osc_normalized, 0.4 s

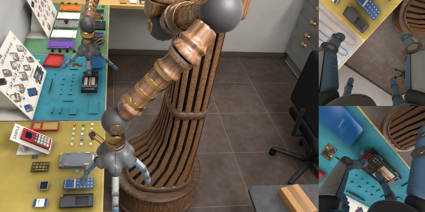R 415 -186 883, 0 0 -100, -1 100 0, 39, tips 0 -29 179, 146 0 158, 0 29 179, -146 0 157. L 262 686 1020, 0 0 -100, 0 -100 0, 195, tips 0 110 179, 110 0 179, 0 -110 179, -110 0 179. Base. Camera 255 1367 1937, -13 -76 -64, -99 9 9

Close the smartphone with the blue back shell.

[-0.014, -0.093, 0.043, -0.003, 0.002, -0.273, 0.60, 0.000, 0.000, 0.000, 0.000, 0.000, 0.000, 0.000, 0.000, 0.000, 0.000, 0.000, 0.000, 0.000, 0.000, 0.000, 0.000, 0.000, 0.000, -1.00, 0.000, 0.000, 0.000, 0.000, 0.000, 0.000, 0.000, 0.000, 0.000, 0.000, 0.000, 0.000, 0.000, 0.000, 0.000]
